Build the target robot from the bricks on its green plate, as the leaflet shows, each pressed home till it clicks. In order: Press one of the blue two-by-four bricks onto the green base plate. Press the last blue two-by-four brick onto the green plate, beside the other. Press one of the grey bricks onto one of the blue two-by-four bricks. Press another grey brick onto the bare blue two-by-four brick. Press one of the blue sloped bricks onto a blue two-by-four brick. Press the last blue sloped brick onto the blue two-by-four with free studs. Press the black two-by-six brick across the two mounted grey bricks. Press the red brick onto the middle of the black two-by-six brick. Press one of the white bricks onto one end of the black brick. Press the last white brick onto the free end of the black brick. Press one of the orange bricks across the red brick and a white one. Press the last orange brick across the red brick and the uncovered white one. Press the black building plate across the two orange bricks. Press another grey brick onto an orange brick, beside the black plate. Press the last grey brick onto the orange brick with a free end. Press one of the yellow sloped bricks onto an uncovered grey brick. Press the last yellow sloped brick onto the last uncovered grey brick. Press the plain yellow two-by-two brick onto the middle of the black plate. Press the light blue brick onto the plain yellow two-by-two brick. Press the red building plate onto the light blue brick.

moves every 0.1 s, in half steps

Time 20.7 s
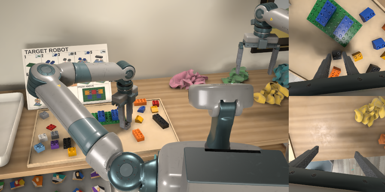C531 R621653551500600500600500497128e660600476 L481710529500600500555500584040e417625475

L501512498
L501504498502500501466
hold
L501496498
L501484498500500500500
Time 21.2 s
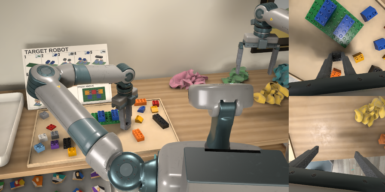C531 R621653551500600500600500497128e660600477 L481711529500600500555500584030e417626476

L500466500500504500500
L493444510500520500500
L483430523500540500500e506482496
L468432547499558502500e508488501
L455440567499570502500e512498512
